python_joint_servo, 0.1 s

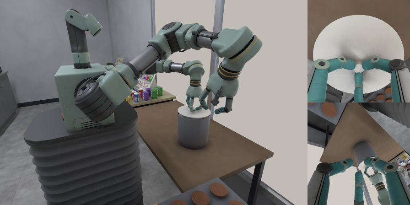R joints 121 -16 99 109 19 140 -57, 428 -311 364, 17 47 -86, -14 88 45, 28, tips 0 -22 146, 19 11 147, -19 11 147. L joints 95 4 -95 65 -118 107 2, 578 -9 206, 1 1 -100, 91 -41 1, 16, tips 0 16 132, 14 -8 132, -14 -8 132. Torso joints 355. Base. Camera 17 -736 589, 37 86 -34, 91 -40 -3
right.servo_j([2.119, -0.275, 1.731, 1.911, 0.329, 2.436, -0.998])
right.gripper.move(0.028)
right.move_thumb(0.000, -0.022, 0.146)
right.move_index(0.019, 0.011, 0.147)
right.move_middle(-0.019, 0.011, 0.147)
left.servo_j([1.667, 0.076, -1.661, 1.131, -2.061, 1.864, 0.036])
left.gripper.move(0.016)
left.move_thumb(0.000, 0.016, 0.132)
left.move_index(0.014, -0.008, 0.132)
left.move_middle(-0.014, -0.008, 0.132)
torso.move(0.355)
base.move(0.000, 0.000, 0.000)

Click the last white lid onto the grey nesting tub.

right.gripper.move(0.029)
left.servo_j([1.666, 0.078, -1.661, 1.130, -2.058, 1.866, 0.032])
left.gripper.move(0.001)
left.move_thumb(0.000, 0.001, 0.121)
left.move_index(-0.006, 0.004, 0.115)
left.move_middle(0.006, 0.003, 0.115)
